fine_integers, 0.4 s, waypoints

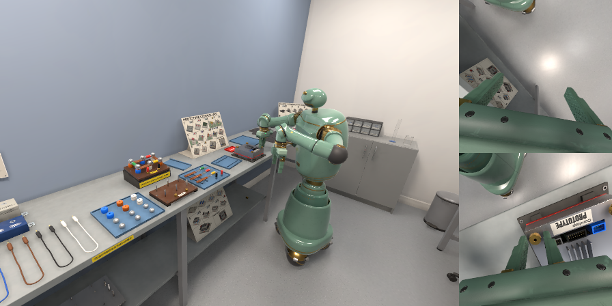R 419 -130 82, 0 0 -100, 77 63 0, 28. L 433 331 123, 1 0 -100, -1 100 0, 110. Base. Camera 817 1422 627, -9 -93 -37, -100 7 7
41936,-13045,8239,-13427,-28356,9,2837,43301,33081,12315,-93,31359,-19,11000,0,0,0

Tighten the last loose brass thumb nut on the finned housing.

41952,-13153,8276,-13392,-28349,16,37,43294,33068,12303,-93,31361,-17,11000,-8,-7,-1
